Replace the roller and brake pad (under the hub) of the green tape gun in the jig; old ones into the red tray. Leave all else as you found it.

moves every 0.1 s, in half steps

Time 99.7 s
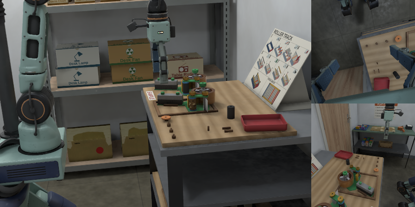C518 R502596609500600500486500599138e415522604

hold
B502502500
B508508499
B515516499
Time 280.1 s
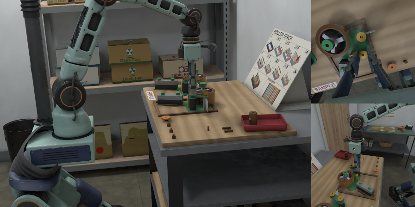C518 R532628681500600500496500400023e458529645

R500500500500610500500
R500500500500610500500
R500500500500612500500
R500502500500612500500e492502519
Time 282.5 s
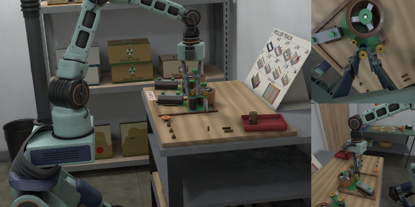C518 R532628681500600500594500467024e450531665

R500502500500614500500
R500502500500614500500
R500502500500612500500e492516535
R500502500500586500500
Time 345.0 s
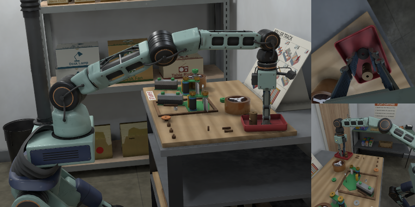C518 R593644632500600500479500402034e505574622

R500504500500500502510
R500504500500500502509
R500504500500500500500
hold
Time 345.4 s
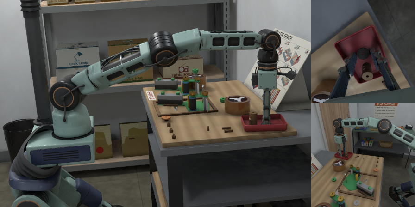C518 R593644632500600500479500402043e505575622

R500496500
R500484500
R500458500499500496500
R500434500498500488500
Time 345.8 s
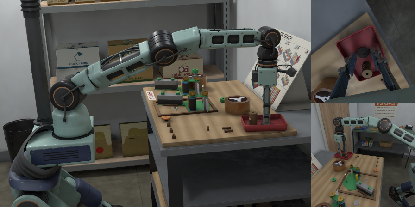C518 R593640632501600500479500402043e505573622

R485426506498500486500
R453436514497500490500
R424458522e424404473
R405482526500500502500e422416474
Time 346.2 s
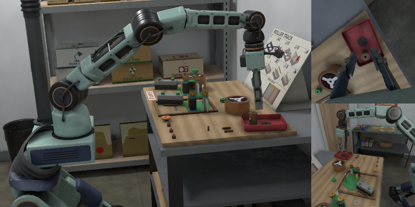C518 R584627635509600498479500402043e492554618

R399502529503500506500
R397508531503500506500
R397512529501500506500
R397516529501500508500
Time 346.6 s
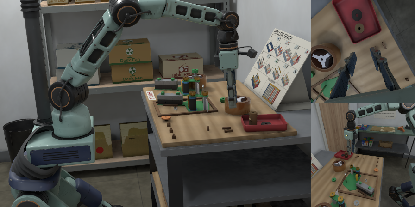C518 R562628641506600499479500402043e475539616

R397518531501500506503
R399520529501502504503
R397522529501502506500
R401520529
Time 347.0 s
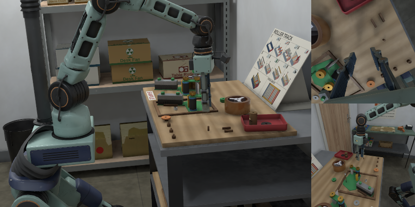C518 R540632647504600499478500402046e460530620

R401520529502500504500
R399520531502500504500
R403520529
R409520526501500504500
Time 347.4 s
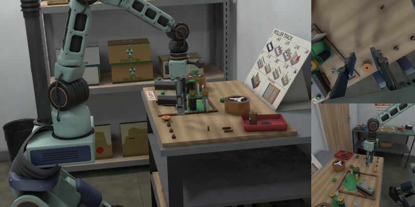C518 R518637653502600500478500403046e444523627

R426516520501500504500
R447510515501500504500
R471506510
hold
